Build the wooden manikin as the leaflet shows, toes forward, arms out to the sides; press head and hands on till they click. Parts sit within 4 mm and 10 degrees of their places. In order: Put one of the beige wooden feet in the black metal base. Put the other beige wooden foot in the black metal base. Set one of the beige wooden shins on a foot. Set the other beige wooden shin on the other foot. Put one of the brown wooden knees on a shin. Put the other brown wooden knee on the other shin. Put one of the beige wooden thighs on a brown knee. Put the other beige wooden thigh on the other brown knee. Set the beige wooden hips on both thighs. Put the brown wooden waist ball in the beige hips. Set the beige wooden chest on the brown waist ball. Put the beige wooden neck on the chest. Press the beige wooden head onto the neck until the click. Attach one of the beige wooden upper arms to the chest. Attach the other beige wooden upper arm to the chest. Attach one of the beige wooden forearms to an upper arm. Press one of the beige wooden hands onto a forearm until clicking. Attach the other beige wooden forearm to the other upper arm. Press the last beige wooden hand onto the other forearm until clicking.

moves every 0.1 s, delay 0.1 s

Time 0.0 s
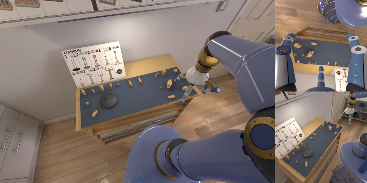C556 R563612326500600499400500509142t500418647i571541647m429541647e542530251

hold
B501503505
B504510517
B507519533
B510528548
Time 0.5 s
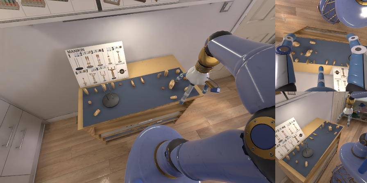C556 R563613326500600500400500509142t500418647i571541647m429541647e541530251

B511535559
B512539567
B513541569
B513539567
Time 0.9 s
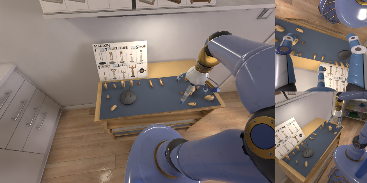C556 R563612326500600499400500509142t500418647i571541647m429541647e542530251

B512535560
B510529549
B507521534
B504511518
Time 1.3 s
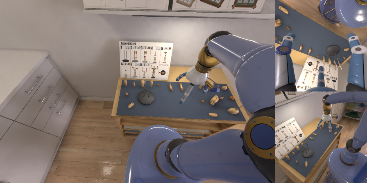C556 R563612326500600499400500509142t500418647i571541647m429541647e542529251

hold
hold
hold
hold
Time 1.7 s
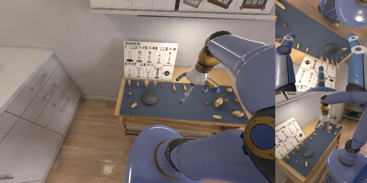C556 R563612326500600499400500509142t500418647i571541647m429541647e542530251

hold
hold
R500502500
R500507500e500507500
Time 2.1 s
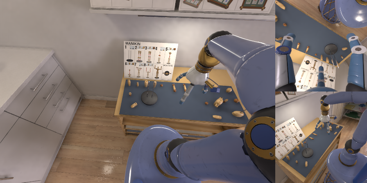C556 R563613326500600499400500509142t500418647i571541647m429541647e542529251

R500514500e500515500
R500520500e500520500
R500524500e500521501
R500526500e500521501
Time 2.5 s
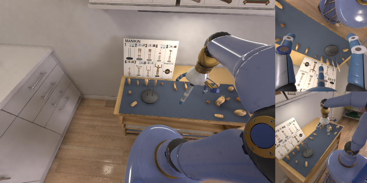C556 R563614326500600499400500509142t500418647i571541647m429541647e542528251

R500523500e500521501
R500520500e500521500
R500520500e500521500
R500521500e500521500
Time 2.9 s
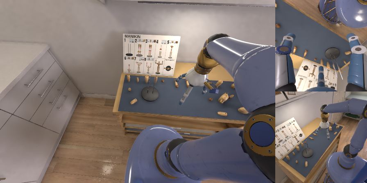C556 R563614326500600499400500509142t500418647i571541647m429541647e542528251

R500520500e500521500
R500520500e500521499
R500520500e500521500
R500520500e500521500
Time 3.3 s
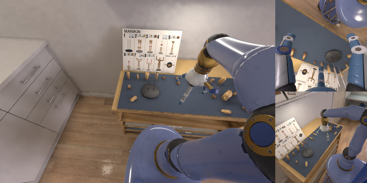C556 R563614326500600499400500509142t500418647i571541647m429541647e542528251

R500520500e500521500
R500521500e500521500
R500518500e500521499
R500512500e500519498
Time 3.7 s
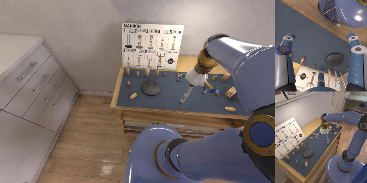C556 R563614326500600499400500509142t500418647i571541647m429541647e542529251

R500505500e500511498
hold
hold
hold
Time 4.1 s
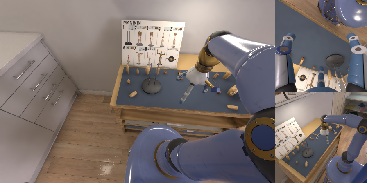C556 R563612326500600500400500509142t500418647i571541647m429541647e542530251

hold
R497498501500502500500t500502500i498499500m502499500
R493495504500505500500t500508500i493496500m507496500
R487491507500510500500t500512500i490494500m510494500
R480486511500515500500t500511500i490495500m510495500
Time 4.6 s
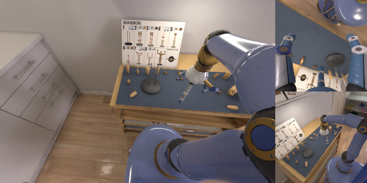C556 R561611327500600499401500514137t500423647i566538647m434538647e541529251

R472480515500520500500t500509500i491495500m509495500
R465476518500524500500t500506500i491495500m509495500
R460473520500528501500t500505500i491494500m509494500
R457471522500531501500t500505500i491495500m509495500
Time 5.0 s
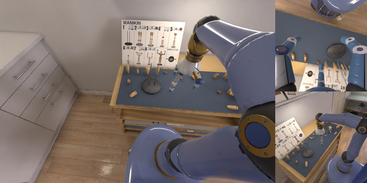C556 R548602334501600499410501544112t500435647i555532647m445532647e540529255

R457470523500532500500t500506500i491495500m509495500
R456469523500532500500t500507500i490495500m510495500
R456469523500531501500t500508500i490494500m510494500
R456470524501531501500t500509500i490494500m510494500
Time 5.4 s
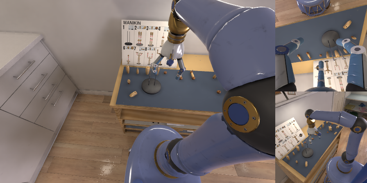C556 R530588344501600499441502580091t500442647i544526647m456526647e538530266

R457472524501531501500t500509500i490494500m510494500
R459475522500530501500t500508500i489494500m511494500
R464486521500527501500t500508500i489494500m511494500
R470499521500522501500t500512500i489493500m511493500
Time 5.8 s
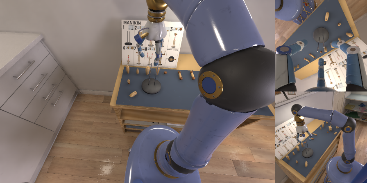C556 R510577355501600499486501599062t500453647i531518647m469518647e534533280

R478515519500517501500t500512500i489494500m511494500
R485529517501512501500t500513499i495497499m505497499
R492543515501506500500t500513499i495497499m505497499
R497555514501503500500t500507499i498499499m502499499
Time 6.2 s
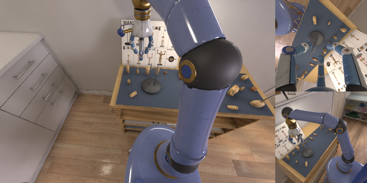C556 R503585362500600499504501600040t500467647i522513647m478513647e531536288

R500562514t500506498i489494496m511494496
R502563513t500501500i499499500m501499500
R502559512t500503501i501500501m499500501
R502554511
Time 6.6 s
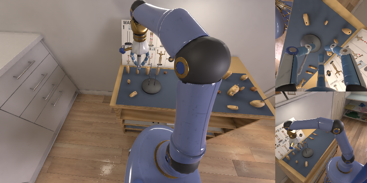C556 R503611367501600499506501600027t500473646i516510645m484510645e530538293

R502545509t500503501
R502535507t500508497i489494495m510494495
R501523505t500501500i500501500m500501500
R501514503
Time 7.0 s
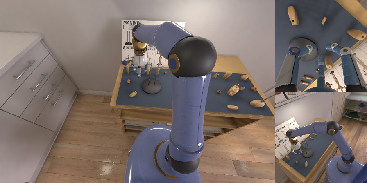C556 R503630371501600499506501600020t500480645i514508644m485508644e529541299

R500507501i506503502
R500502500
hold
Rm499500500
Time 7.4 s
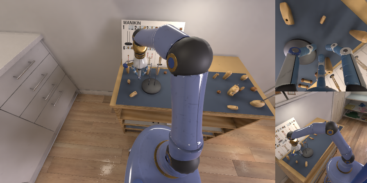C556 R503632371501600500506500600030t500477647i520511646m480512646e529542299

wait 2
R501503499
R502507498
R502513498
R502517498499499500500
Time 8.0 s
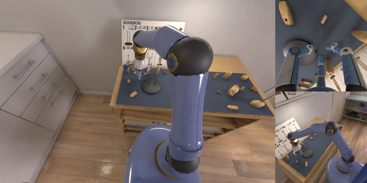C556 R504635371501600500506500600030t500477647i520511646m480512646e529542300

R502518498
R502515499500500501500
R501510499
R500505499
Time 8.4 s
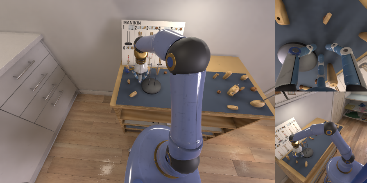C556 R505641370500600499505501600030t500477647i520511646m480512646e529543301

R500502500
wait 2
R500501500
R501500499m500500501
R504500497
R507499495
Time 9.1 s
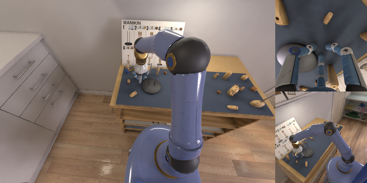C556 R505641369500600499505501600030t500477647i520511646m481512646e529543301

R510499494m498499501
R511499493
R515499491
R517499490m497497500
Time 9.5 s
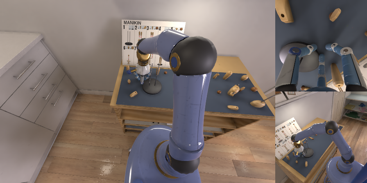C556 R509641366499600499505501600029t500478646i520511646m482513647e531541298

R516500491
R514499491
R511499493m496496500
R506498497m495496500
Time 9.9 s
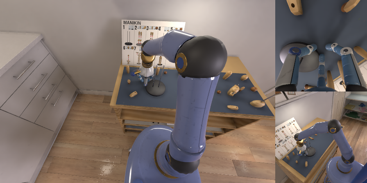C556 R514641363499600499505501600029t500478646i520511646m482513646e533539295

R499497501t500498500
R495497503m495496500
R494497504t500499500m496496500
R495498504
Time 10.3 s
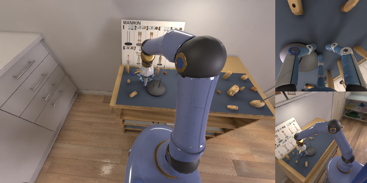C556 R512640365500600499505501600032t500476646i520511646m478509646e532539296

Rt500501500m501501500
Rm503503500
hold
hold
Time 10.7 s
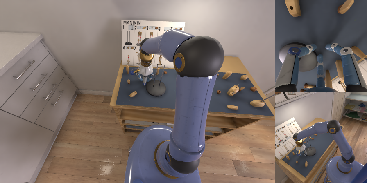C556 R512640365500600499505501600030t500477646i520511646m479511646e532540296

hold
R500497500t500496500i503502500m497502500
R499495499500502499500
R497493497500506499500i503502500
R496492495501510499500
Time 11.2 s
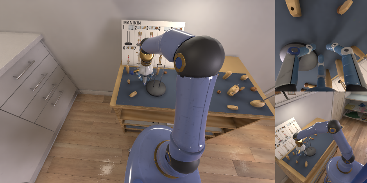C556 R511639365501600499508501600036t500474646i522513646m478513646e532539295

R494491493501515498500
R491490490501520497500
R489493487501525497500
R487495485502529497500
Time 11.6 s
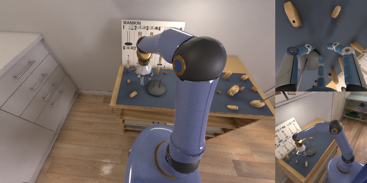C556 R508635360504600500537498593038t500473646i523513646m477513646e529537291

R486497485503531497500
R486497485503532497500
R486497485503532497500
R486498484503532497500
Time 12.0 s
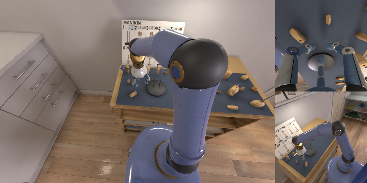C556 R502633354509600502575492566038t500473646i523513646m477513646e526536286

R486498484504532497500
R486498485505531497500
R487498485505529497500
R488498487505527498500
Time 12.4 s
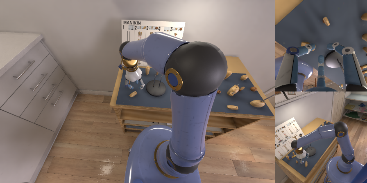C556 R496632348515599503595484525038t500473646i523513646m477513646e523535282

R490498489504523499500
R492499491503518499500
R495499494502512499500
R497499497501507499500
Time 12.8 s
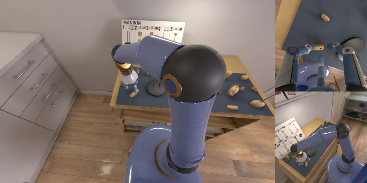C556 R493632344518598504598482499038t500473646i523513646m477513646e522535280

hold
R500500500500501500500
hold
hold
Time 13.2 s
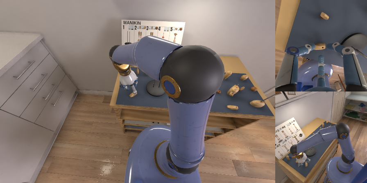C556 R492632344519598504598482494038t500473646i523513646m477513646e522535280

hold
Rt500513500i493496501m492505500
hold
Ri492496501
Rt500505500i492496499
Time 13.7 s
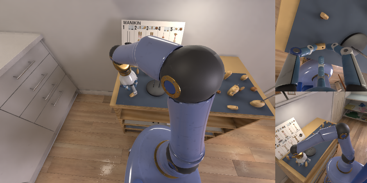C556 R492632344519598504598482494031t500485647i517510648m470517646e522535280

hold
hold
hold
hold
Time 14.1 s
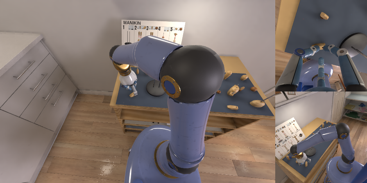C556 R492632344519598504598482494026t500487647i512507647m469518646e522535280

hold
R500502500
R500505500
R500511500
R499515500
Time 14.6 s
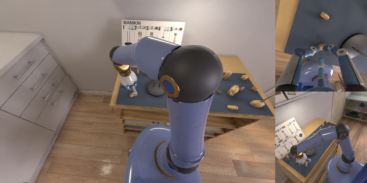C556 R492635344519598504598482494026t500487647i512507647m469518646e521535281

R499517500
R500516500501500500500
R501510500
R500505500
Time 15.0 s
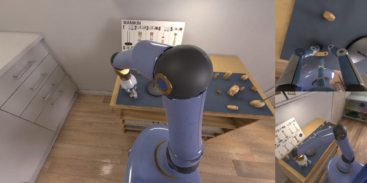C556 R492640344519598504598481494026t500487647i512507647m469518646e519536283

Rt500499500
hold
Rt500496501
Rt500495502
Rt500495502
R501500499
R500499499t500496502
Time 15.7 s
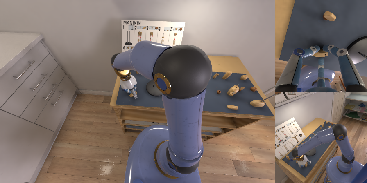C556 R492641344519598505598482494026t500486646i512507647m469518646e519536283

R500499500t500497502
Rt500499502
R500500500t500500501
Rt500501500
Rt500497500m503498500
Rt500495500m502499501
Rt500496500m502499501
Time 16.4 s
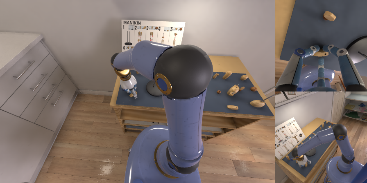C556 R492640344519598505598482494026t500486647i512507647m470517646e519536283

Rt500495501m502499501
Rt500495502m503498501
Rt500497502
Rt500499501m504498500
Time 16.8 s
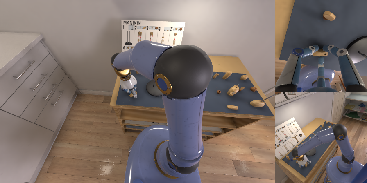C556 R492640344519598504598481494025t500483647i512507647m473516648e519536283

Rt500500501m504497499
Rt500500501m505497499
Rt500501501
Rt500500501m504498500
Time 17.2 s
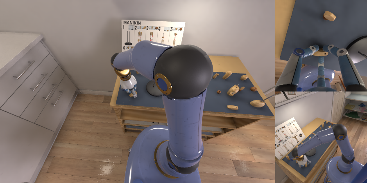C556 R492640344519598505598482494022t500485648i512507647m476514647e519536283

Ri500499500
Rt500498500m504498499
Rt500497500i499499500
R501500500t500497499m503498499
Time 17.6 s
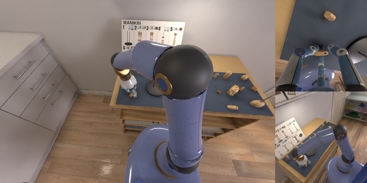C556 R492640344519598505598482494021t500484647i513506647m478513648e519536283

R500497500i497500500
R500492500t500498500i497501500
R501488500
R502481500500499500500
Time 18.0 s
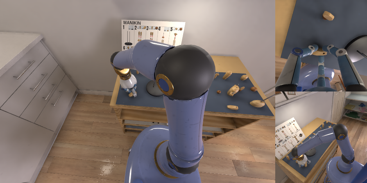C556 R493636343519598504598482494021t500481647i510507647m479512647e520536282

R504474501500496500500t500502500i501500499
R509467502499492501500i503500500m502499500
R515462503499488501500t500502500i504500500
R520457505499484501500i502500500
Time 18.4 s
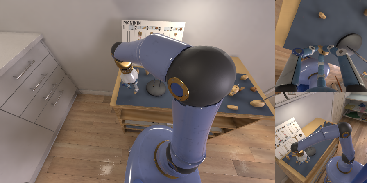C556 R497621345516598506598483508020t500483647i513507647m481511647e526533276

R525454505500479500500t500502500i499500500m501499500
R529451506500475500500
R532450507500473500500t500502500
R532452508500473500500
